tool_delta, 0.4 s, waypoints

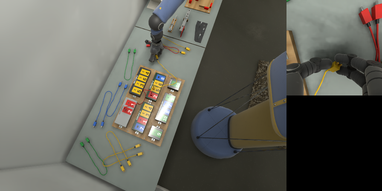R 37 1135 688, -1 100 0, 54 1 84, 6, tips 0 -16 158, 15 10 158, -15 14 160. Base. Camera 2005, -5 95 32, 100 5 0

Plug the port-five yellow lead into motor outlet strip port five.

R500500505500500500494t500505498i500500500m500493497 B500500500
